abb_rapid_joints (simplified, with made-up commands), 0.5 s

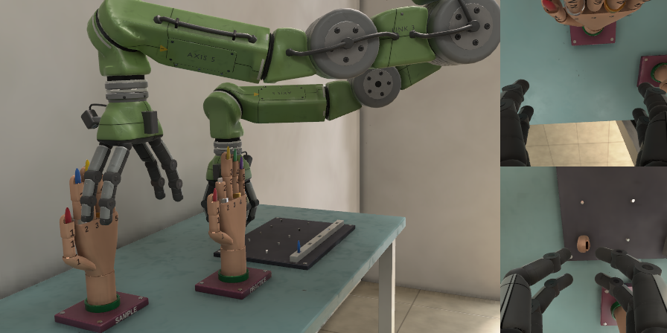R joints -33 19 31 41 145 110 -7, 512 82 875, 0 0 -100, -100 -8 0, 28, tips 18 -22 147, 18 22 147, -18 22 146, -18 -22 146. L joints 36 -18 90 31 133 130 -173, 424 449 1007, 0 0 -100, 0 -100 0, 126, tips 18 74 147, 18 -74 147, -18 -74 147, -18 74 147. Torso joints 816. Base. Camera -144 1014 1185, 53 -83 -16, -84 -54 -3
T_ROB_R: MoveAbsJ [-32.9,18.8,30.9,40.6,144.5,109.8,-7.0], v10, fine, tool0;
T_ROB_R: g_MoveTo 28.0;
T_ROB_R: Set_thumb [18.3,-22.1,146.5];
T_ROB_R: Set_index [18.4,21.9,146.6];
T_ROB_R: Set_middle [-18.4,22.0,146.5];
T_ROB_R: Set_ring [-18.4,-22.3,146.4];
T_ROB_L: MoveAbsJ [36.2,-18.2,90.4,31.0,133.0,130.0,-173.2], v10, fine, tool0;
T_ROB_L: g_MoveTo 126.1;
T_ROB_L: Set_thumb [18.4,74.0,146.6];
T_ROB_L: Set_index [18.4,-74.1,146.5];
T_ROB_L: Set_middle [-18.4,-74.1,146.5];
T_ROB_L: Set_ring [-18.4,74.1,146.5];
Set_torso [816.1];
Set_base [0.0,0.0,0.0];

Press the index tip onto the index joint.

T_ROB_R: MoveAbsJ [-33.1,22.4,24.4,37.9,148.2,102.1,-3.7], v80, fine, tool0;
T_ROB_R: g_MoveTo 28.1;
T_ROB_R: Set_thumb [18.3,-22.4,146.7];
T_ROB_R: Set_index [18.4,22.6,147.0];
T_ROB_R: Set_middle [-18.4,22.6,146.9];
T_ROB_R: Set_ring [-18.4,-22.5,146.8];
Set_base [-0.1,0.1,0.0];
